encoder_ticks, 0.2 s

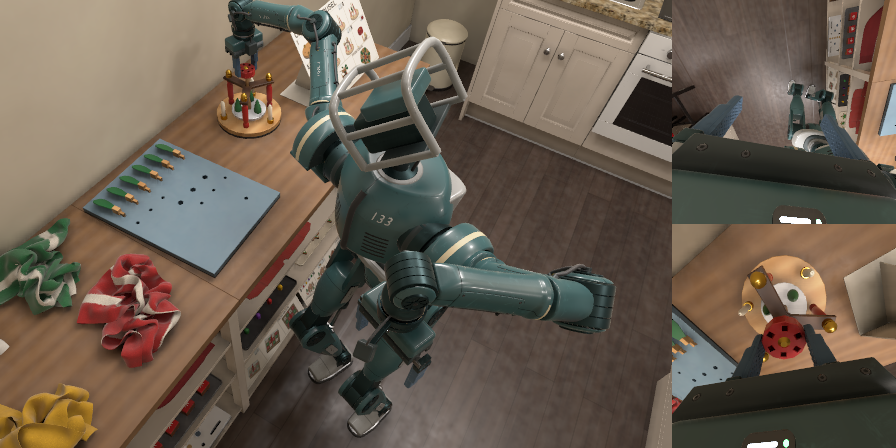R joints 53 134 -91 65 -55 77 11, -44 -754 197, -1 0 -100, -100 -10 1, 54. L joints -5 133 38 98 -41 106 -147, 333 303 449, 0 0 -100, 0 -100 0, 110. Torso joints 426. Base. Camera 674 512 1232, -43 -46 -78, -79 61 8
2651,3572,1014,2786,1424,2922,2173,54,1987,3566,2479,3163,1585,3252,372,110,426,0,0,2048

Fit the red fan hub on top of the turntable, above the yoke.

2656,3570,1006,2789,1422,2915,2174,44,1987,3566,2479,3163,1584,3252,372,110,426,0,0,2048
